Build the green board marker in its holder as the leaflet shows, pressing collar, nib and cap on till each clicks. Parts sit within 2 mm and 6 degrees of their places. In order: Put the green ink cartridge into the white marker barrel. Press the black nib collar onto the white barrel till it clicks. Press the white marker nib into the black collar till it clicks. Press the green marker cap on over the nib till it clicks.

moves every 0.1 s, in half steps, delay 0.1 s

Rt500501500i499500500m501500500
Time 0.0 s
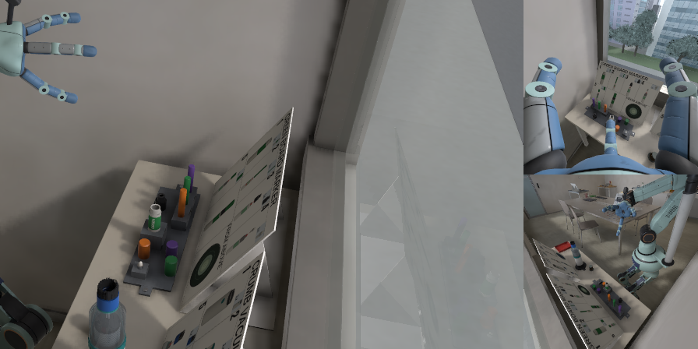C538 R445641506592518535525542413142t500418647i571541647m429541647e343608556

R501504502502498503500t500512500i490494500m510494500
R506508506502494508500
R511514507502488515500t500511500i491495500m509495500
R515520510503482521500t500507499i491495499m509495499
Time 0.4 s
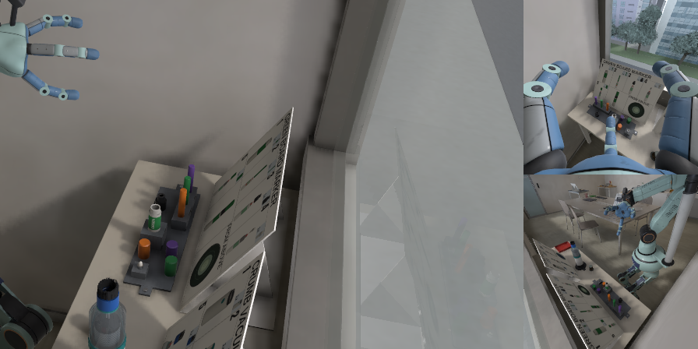C538 R446642507589523540527545415124t500430647i561535647m439535647e343606552

R516524512505480525500t500506500i491495500m509495500
R517528513503480526500t500505500i491495500m509495500
R517530513501480527500t500506500i490494500m510494500
R518532511500480528500t500507500i490494500m510494500
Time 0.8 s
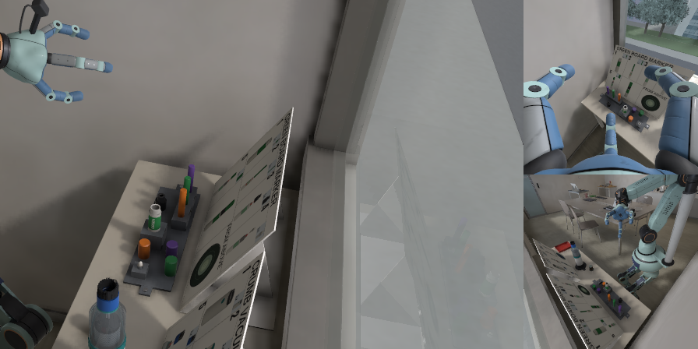C538 R449649511576538553530552420104t500437647i551529647m449529647e345602539

R518532511498480529500t500508500i490494500m510494500
R518534511496480530500t500508500i490494500m510494500
R518536511495480528500t500508500i490494500m510494500
R519538510493482527500t500508500i490494500m510494500
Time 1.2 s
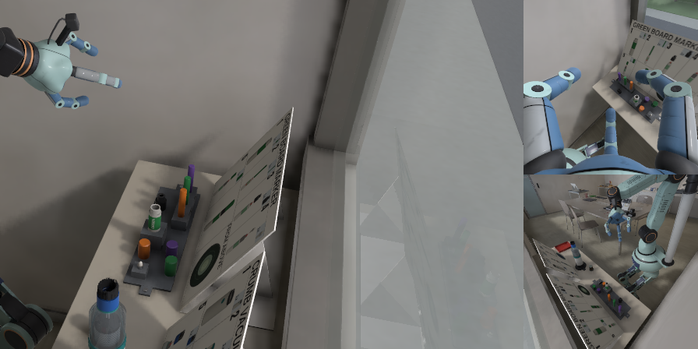C538 R453657513557554562530557424079t500447647i539522647m461522647e352599526

R522538510491482528500t500508500i489494500m511494500
R524540509490482527500t500511500i489494500m511494500
R526542508487482526500t500512500i489494500m511494500
R528544509484482525500t500512500i489494500m511494500
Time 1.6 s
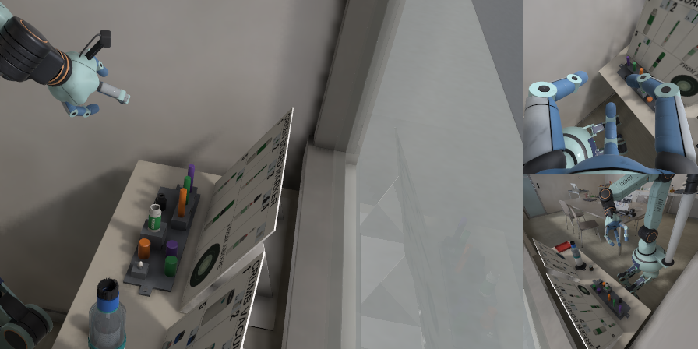C538 R457666515536568564528557423052t500459647i527515647m473515647e362598515

R531544510481484523500t500512500i495497500m505497500
R532544512480484521500t500513500i495497500m505497500
R536544514480484521500i499499500m501499500
R541546516476484518500t500510496i485491493m515491493
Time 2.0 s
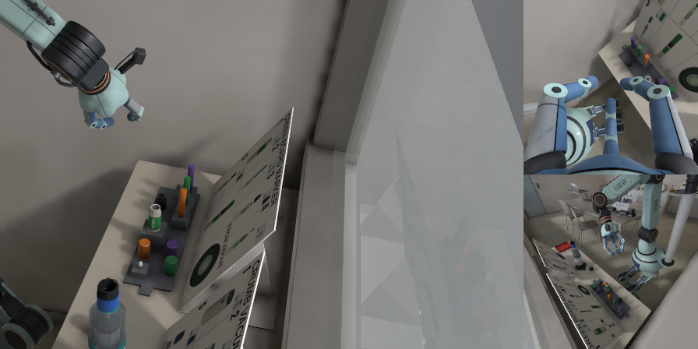C538 R464676517515582556529550419032t500474647i520512647m480512647e375600508

R545548518474484515500t500504500i499499500m501499500
R550548522473484513500t500510496i487493494m513493494
R552546526471486510500t500500502i506504503m494504503
R555546531470486508500
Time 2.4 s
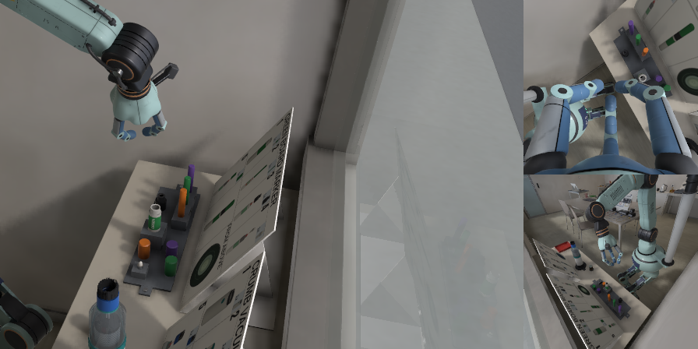C538 R474687521500592539534536413013t500482644i511506644m489506644e391605506

R558544536470486503500
R559544542469486499500m496502501
R559542551470486496500
R560538558471486494500
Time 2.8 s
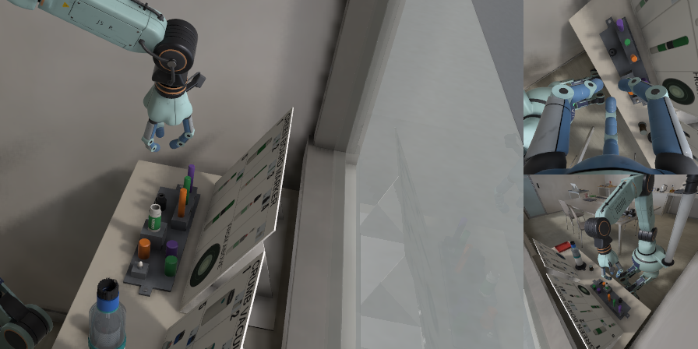C538 R487697530495599517543517411027t500478647i518511647m482511647e407611511

R555544556477490492500
R546556548482492492500
R529556532487494494500
R513548515493496495500
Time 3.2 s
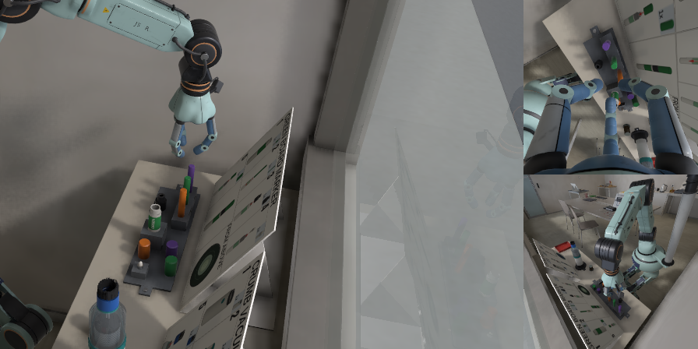C538 R497708540499600501549502413027t500478647i519511647m481511647e417619519

R504530502496498498500
R500514500
hold
hold
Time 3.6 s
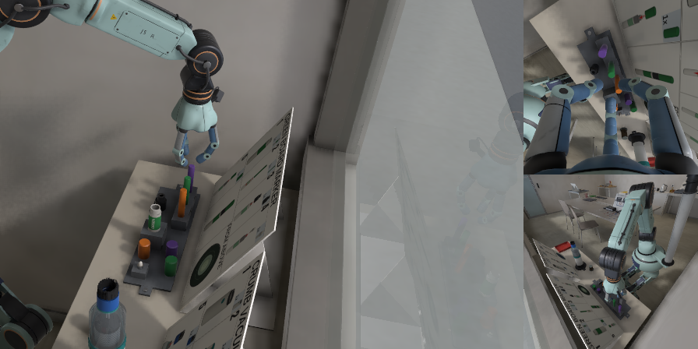C538 R498712540500600500550500414027t500478647i519511647m481511647e419620520

R500502500
R500518500
R502536499
R502550499
R502556499
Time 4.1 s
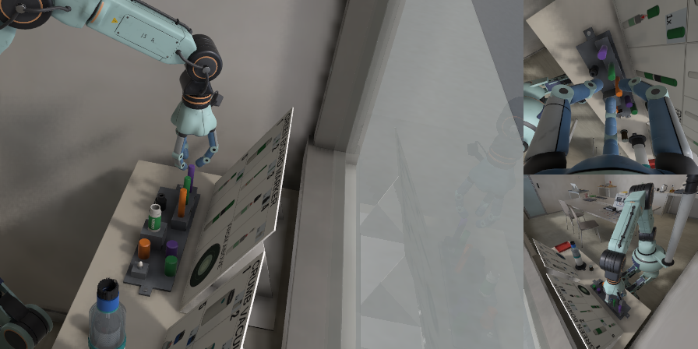C538 R498717540500600500550500414027t500478647i519511647m481511647e421622520

R502548499
R502534499
R500518500
hold
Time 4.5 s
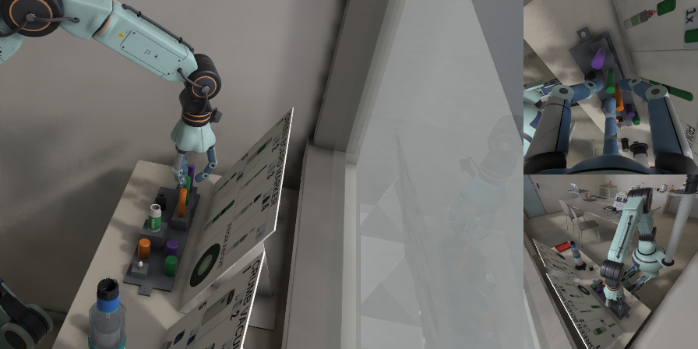C538 R498727540500600500550500414027t500478647i519511647m481511647e424624521

hold
Rt500505500i495497500m504498500
R500500500
Rt500505500m504498500
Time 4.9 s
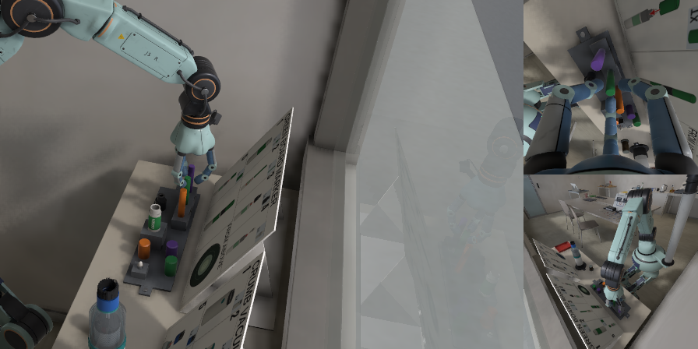C538 R498727540500600500550500414021t500482647i516509647m483510647e424624521

Rt500505500i495497500m504497500
Rt500505500i495497500m504497500
Rt500505500i495497500m504497500
Rt500501500m502499500
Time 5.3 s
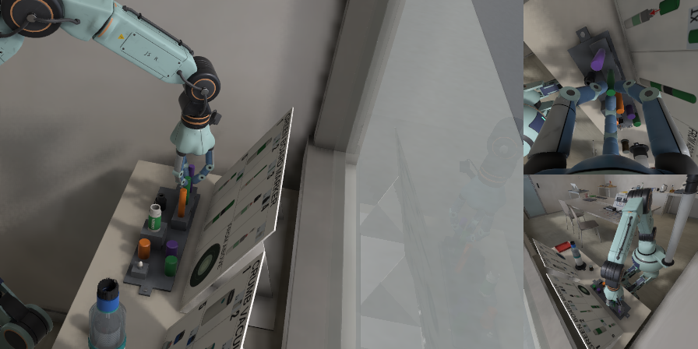C538 R498727540500600500550500414012t500486647i512507648m487507647e424624521

Rt500505497i493496496m507496496
Rt500510494i487492491m513493492
Rt500514492i483490488m517490489
Rt500513493i484491489m516491490
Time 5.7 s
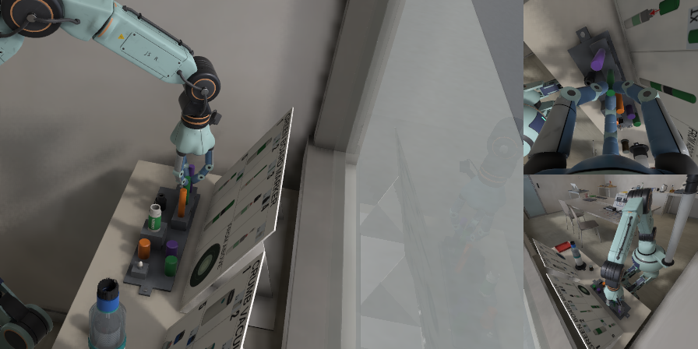C538 R498727540500600500550500414010t500487646i510506646m488507646e424624521

Ri484491490
hold
hold
R500482500
R500462500
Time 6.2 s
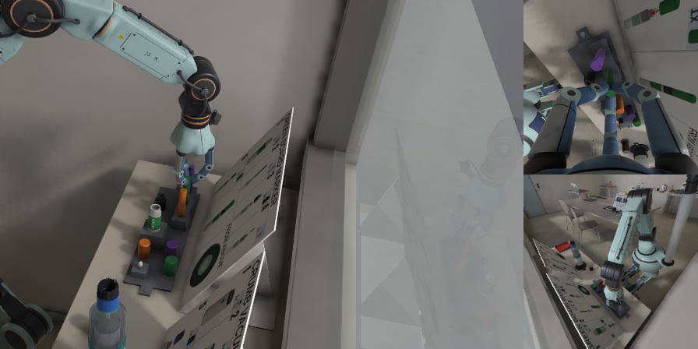C538 R498725540500600500550500414009t500488646i510506646m488507646e423624520

R500438500
R499422498
R496410493
R490412483
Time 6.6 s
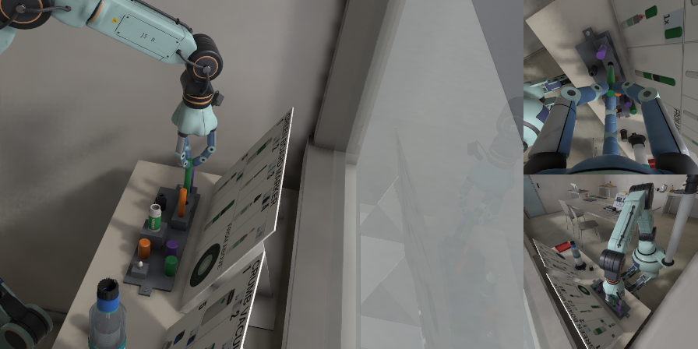C538 R498709539500600500550500414009t500488646i510506646m488507646e418619519

R480426461
R469444442
R461466428
R458486423
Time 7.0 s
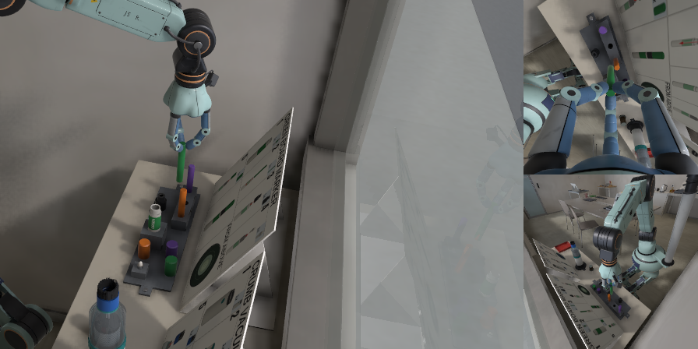C538 R491696528500600500550500414009t500488646i510506646m488507646e408612514

R460496426
R464502433
R476510454
R489518476
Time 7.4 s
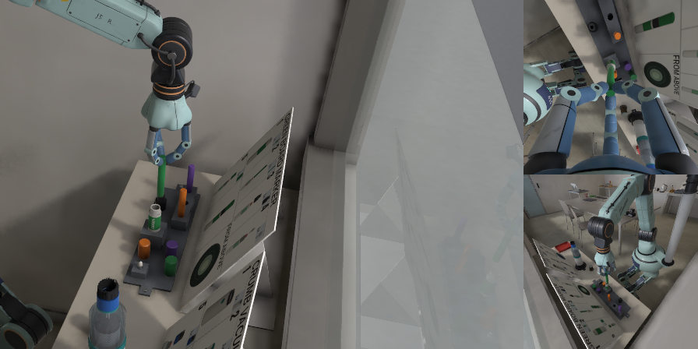C538 R484697514500600500550500414009t500488646i510506646m488507646e401608509

R496514493
hold
R500500500
hold
R500502500
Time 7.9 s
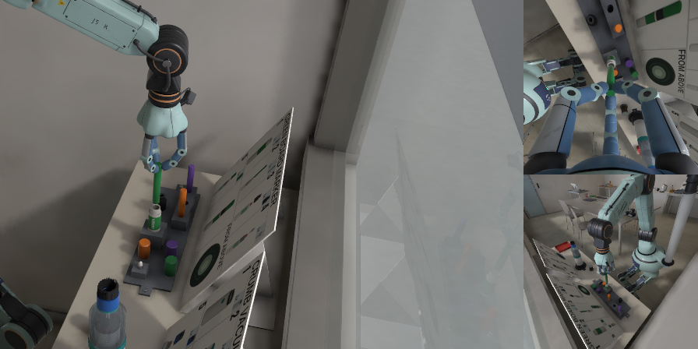C538 R483699513500600500550500414009t500488646i510506646m488507646e401608509

R500510500
R501520497
R501522497
R500518500
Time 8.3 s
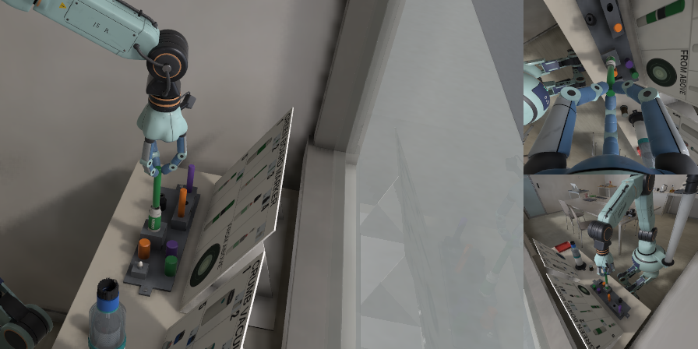C538 R483702512500600500550500414009t500488646i510506646m488507646e402609509

R498510501
R500504500
hold
R500500500t500512494i484492490m515490490
R500502500
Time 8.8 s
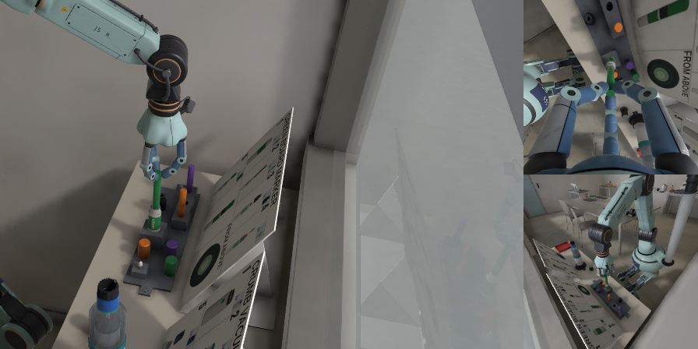C538 R483703512500600500550500414009t500488646i510506646m488507646e403609509

R500516500
R500536500
R500552500
R500562500
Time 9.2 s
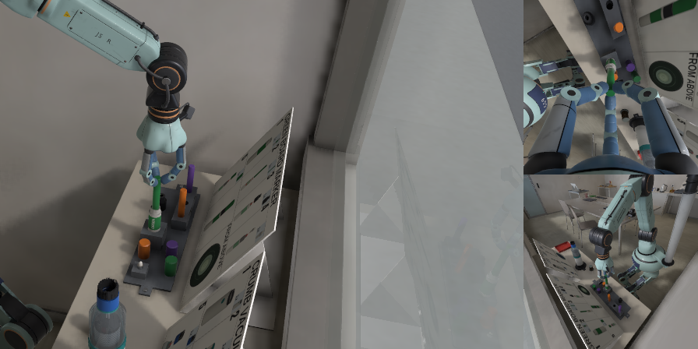C538 R483710512500600500550500414009t500488646i510506646m488506646e405611509

R500564500
R500560500
R501546502
R499530503
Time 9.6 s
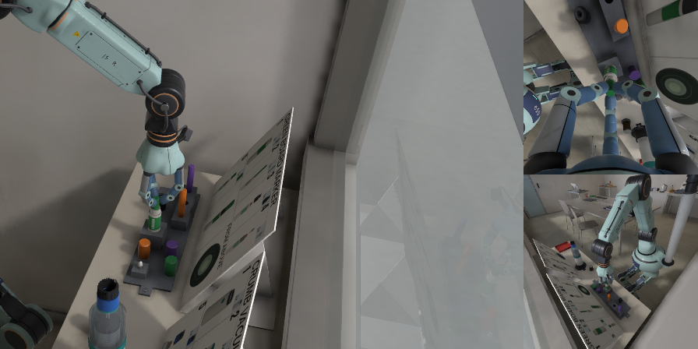C538 R484723513500600500550500414009t500488646i510506646m488506646e410614509

R498516501
hold
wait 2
R500498500t500506497i492496496m508495496
Rt500499500i499500500m501500500
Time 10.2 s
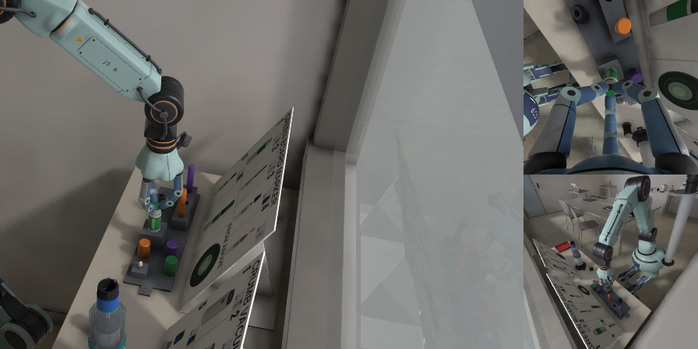C538 R483725513500600500550500414010t500487646i510506646m488506646e411614509

R500496500t500498500i502501500m498501500
R500494500t500496500i503502500m497502500
R500482500t500494500i507504500m494503500
R500468504t500494500i507504500m494504500
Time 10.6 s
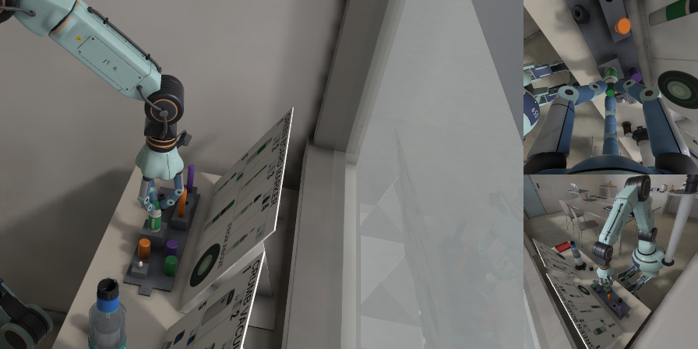C538 R483723513500600500550500414017t500483646i513508647m484508646e410614509

R501462522i505503500m497502500
R501464546
R501480571
R503498590
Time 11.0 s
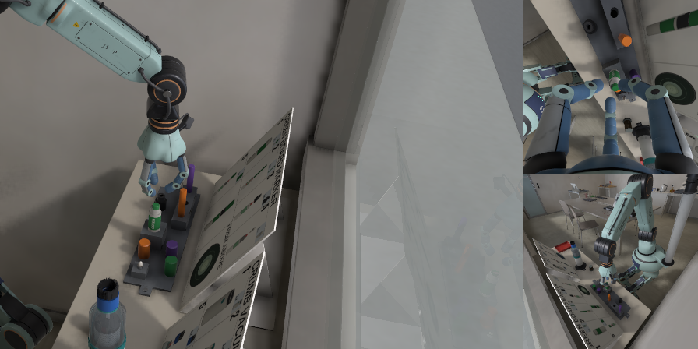C538 R484716522500600500550500414026t500479646i518511647m481510646e408612512

R502522593
R501542582
R499564558
R500576532
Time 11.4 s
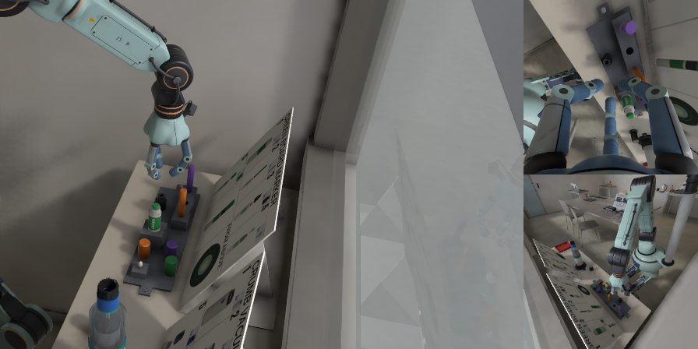C538 R484725539500600499550499414026t500479646i518511647m481510646e414616518

R501566513
R500546504
R498522501
hold
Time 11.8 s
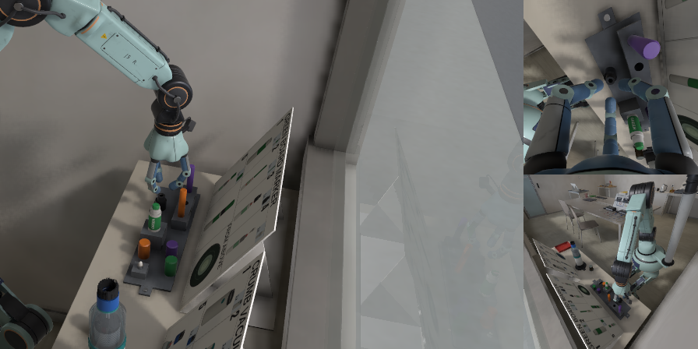C538 R484735541500600500550500414026t500479646i518511647m481510646e419620520

R500500500
hold
R500502500
R500518500
R500532500
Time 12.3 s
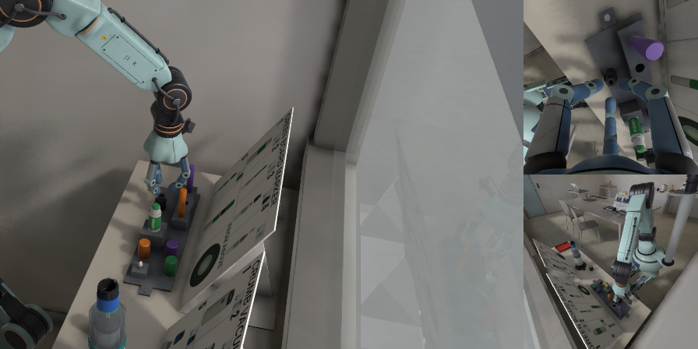C538 R484737541500600500550500414026t500479646i518511647m481510646e419620520

R501536502
R500532500
R500518500
R500506500
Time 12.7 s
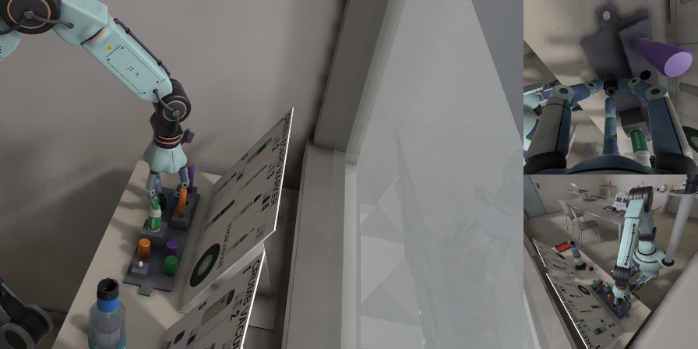C538 R484743541500600500550500414026t500479646i518511647m481510646e422623521

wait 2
Rt500505500i496497500m504498500
hold
Ri496497500m504498500
Rt500505500i495497500m504498500
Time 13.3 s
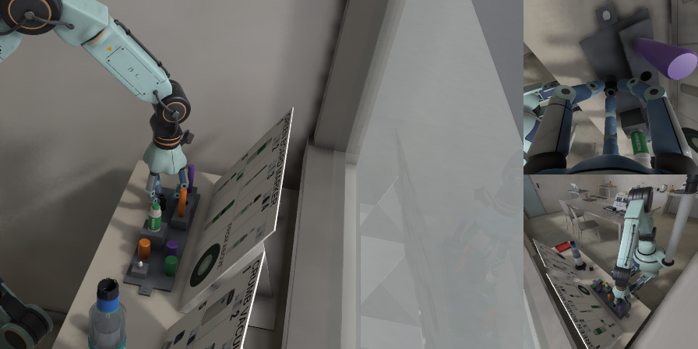C538 R484743541500600500550500414019t500483646i515509647m484509647e422623521

Rt500504500i495498500m504498500
Rt500505500i495498500m504498500
Rt500502499i496498498m504498498
Rt500508496i489493493m511494494
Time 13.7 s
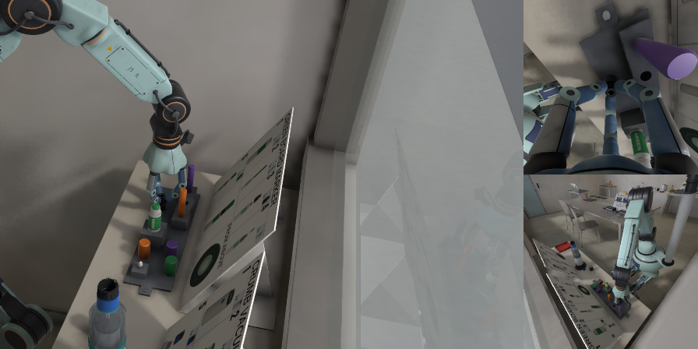C538 R484743541500600500550500414014t500486647i513508648m486508647e422623521

Rt500513492i482489487m518490488
Rt500514492i482489488m519490488
hold
Rm518490489
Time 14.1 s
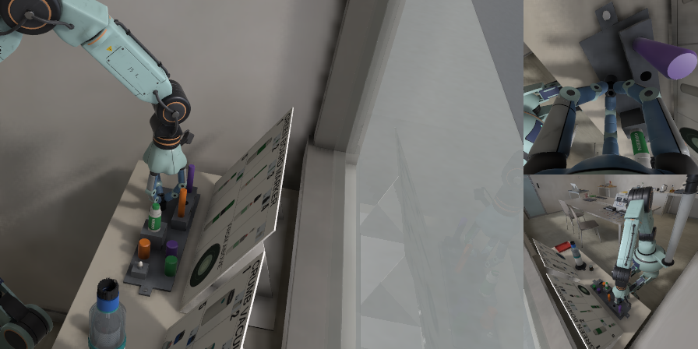C538 R484743541500600500550500414011t500487646i511506646m487507646e422623521

hold
hold
R500480500
R500454500
R500428500
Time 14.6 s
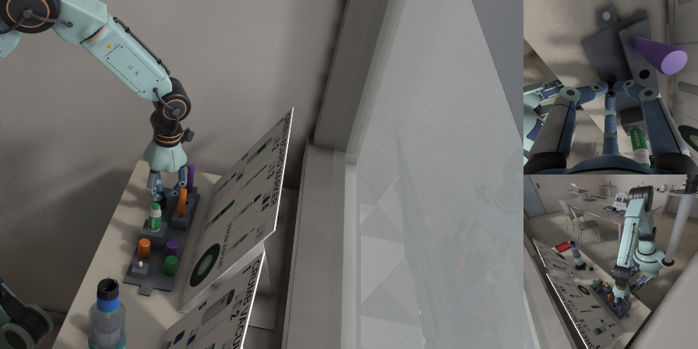C538 R484739541500600500550500414011t500487646i511506646m487507646e420621520

R501410497
R500402484
R499408466
R499428438
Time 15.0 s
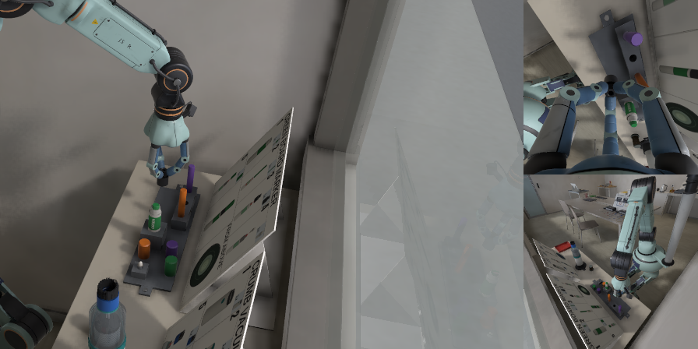C538 R484718538501600500550500414011t500487646i511506646m487507646e411614517

R499456418
R500480408
R500496410
R498504432
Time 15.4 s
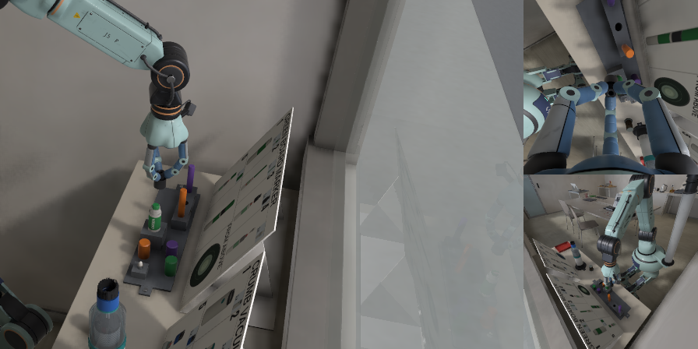C538 R484712519500600500550500414011t500487646i511506646m487507646e406611511

R499506457
R499506482
hold
R500500500
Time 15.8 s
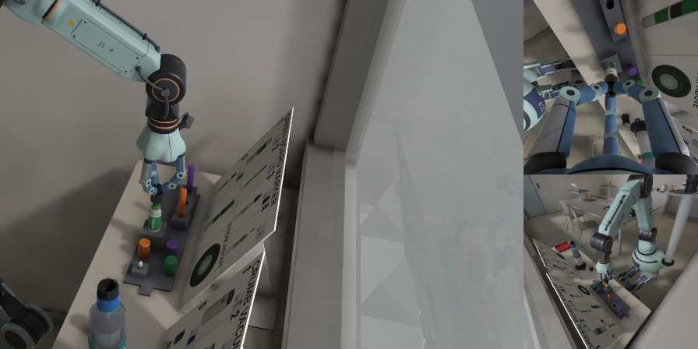C538 R483713513500600500550500414011t500487646i511506646m487507646e406611509

hold
R500502500
R499510498
R499518498
R501520497i484489489
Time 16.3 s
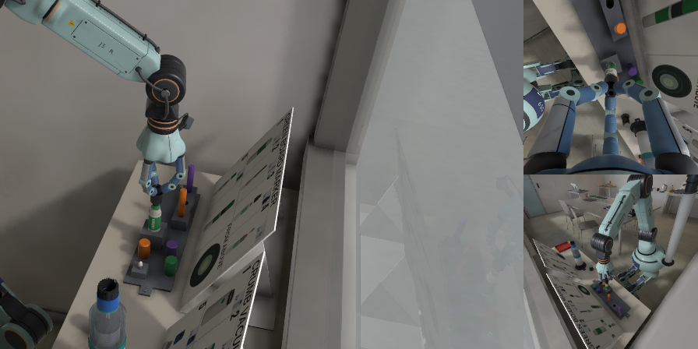C538 R483715513500600500550500414011t500487646i511506646m487507646e407612509

R502520499
R500518500
R500516500
R500510500
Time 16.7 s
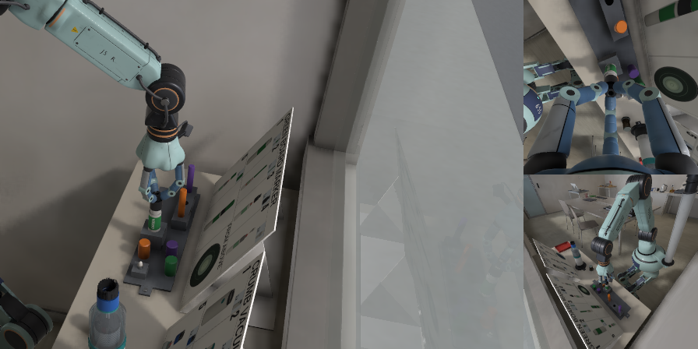C538 R483719513500600500550500414011t500487646i511506646m487507646e409613509

hold
hold
hold
R500508500
R500516500
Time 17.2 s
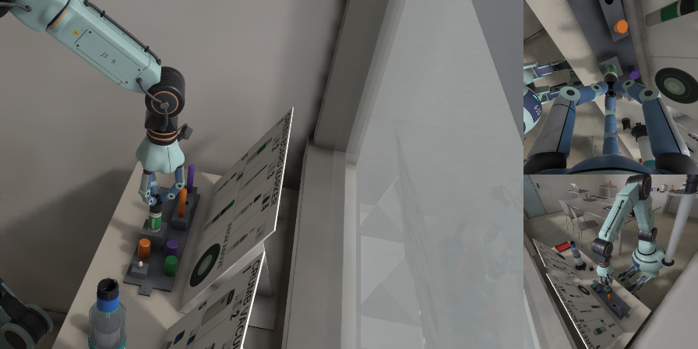C538 R483720513500600500550500414011t500487646i511506646m487507646e409613509

R500520500
R498520501
R498524501
R498526501i482491490
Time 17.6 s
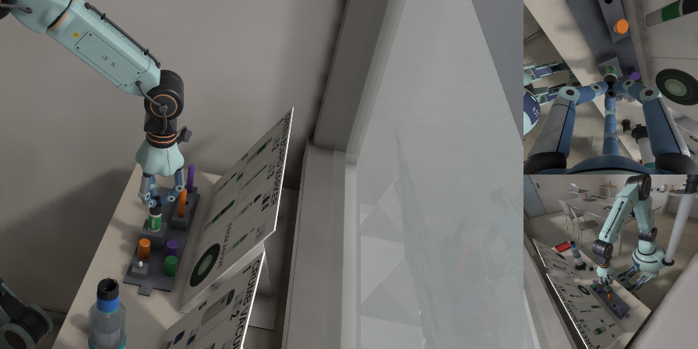C538 R484722513501600500550499414011t500486646i512505645m488506645e410613509

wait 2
R500516500
R498508501
R498500501
R500494500
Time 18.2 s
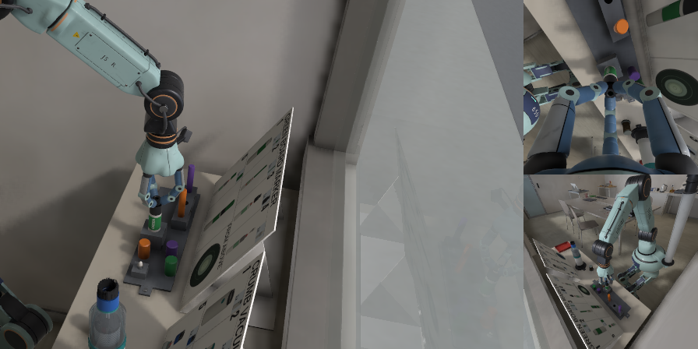C538 R483722513500600500550499414011t500486646i511506645m488506645e409613509

R500492500
R500490500i482489488
hold
hold
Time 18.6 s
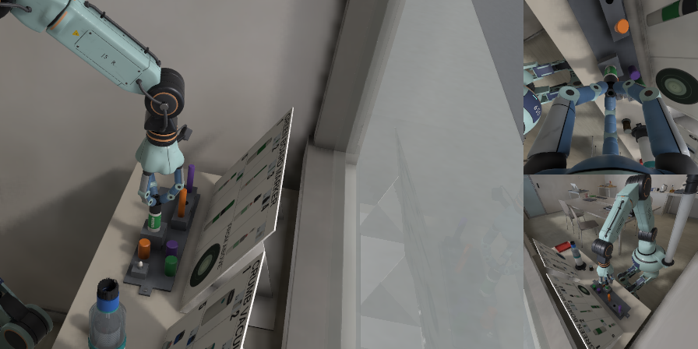C538 R483720513500600500550500414011t500486646i511506646m488506646e409613509

hold
R500506500
R500510500
R500508500
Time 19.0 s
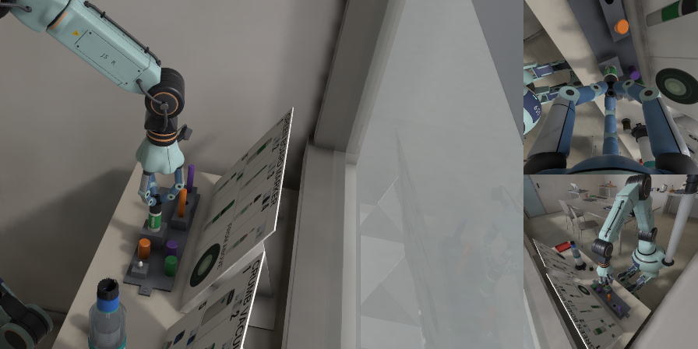C538 R483721513500600500550500414011t500486646i511506646m488506646e409613509

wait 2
Rt500510495i486492492m514493492
R500498500t500504499i495497498m505497498
Rt500499500i501500500m499500500
R500494500t500497500i503502500m497502500
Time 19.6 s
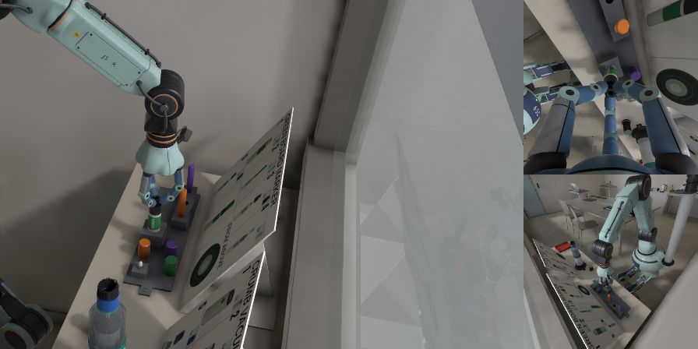C538 R483721513500600500550500414012t500485647i512506646m487506646e409613509

R500482500
R500470500
R499462494t500499500i502501500
R498464480t500499500i502501500
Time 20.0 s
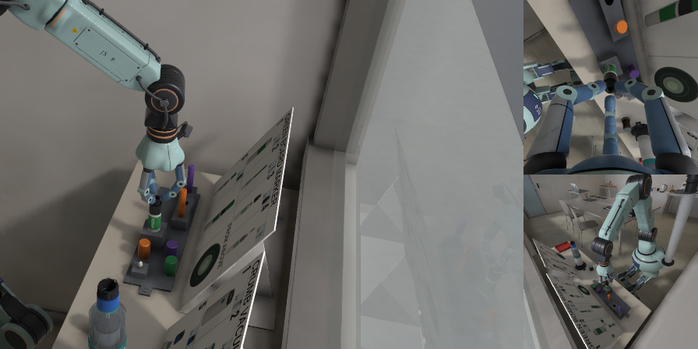C538 R483717513500600500550500414018t500483646i514508646m485508646e407612509

R494478457t500498500m499501500
R492492433i501501500m499501500
R488508419m499501501
R489524416500500500500
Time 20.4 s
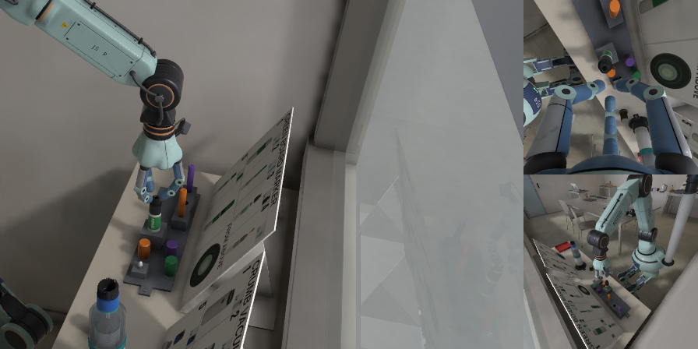C538 R482713502500600500550500414021t500481646i516509646m484509646e404611505

R491548432
R493572451
R496582472
R498580488
